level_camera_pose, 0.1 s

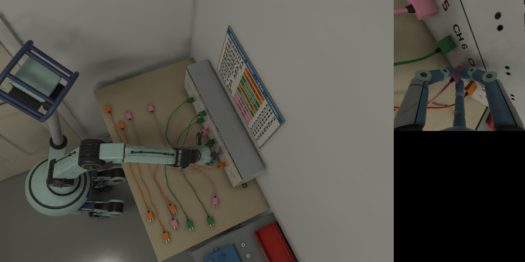R 196 1397 418, 63 72 28, 71 -38 -60, 17, tips 0 -19 145, 8 4 141, -19 12 146. Base. Camera 1478, 8 93 35, 100 -8 0
R549849355563572528571462440017t500500500i500500500m500500500 B500500500

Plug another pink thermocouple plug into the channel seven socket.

R550850355564571529570463439000t500523487i482490486m529481479
